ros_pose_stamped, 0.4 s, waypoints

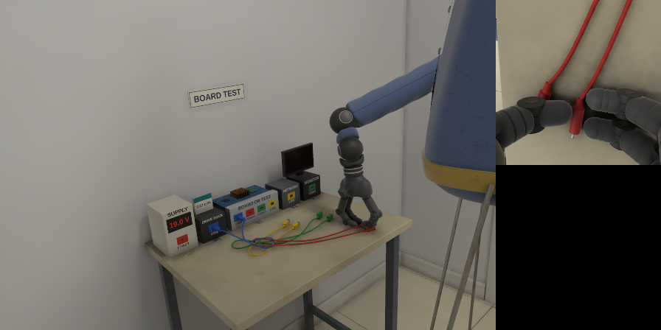R 473 -428 4, -14 3 -99, 96 -23 -14, 11, tips 0 -17 158, 15 16 159, -15 16 159. Base. Camera 53 648 585, 60 -74 -29, -79 -60 -10
pose: {position: {x: 0.4731, y: -0.4278, z: 0.0039}, orientation: {x: -0.784, y: -0.617, z: 0.045, w: 0.055}}
gripper: {position: 0.0112}
thumb: {thumb_x: 0.0000, thumb_y: -0.0174, thumb_z: 0.1583}
index: {index_x: 0.0152, index_y: 0.0164, index_z: 0.1593}
middle: {middle_x: -0.0152, middle_y: 0.0164, middle_z: 0.1594}
base: {forward: 0.0000, left: 0.0000, turn_left: 0.000}

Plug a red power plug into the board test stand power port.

pose: {position: {x: 0.4726, y: -0.4275, z: 0.0030}, orientation: {x: -0.784, y: -0.616, z: 0.045, w: 0.055}}
gripper: {position: 0.0017}
thumb: {thumb_x: 0.0000, thumb_y: -0.0143, thumb_z: 0.1588}
index: {index_x: 0.0152, index_y: 0.0094, index_z: 0.1602}
middle: {middle_x: -0.0152, middle_y: 0.0123, middle_z: 0.1602}
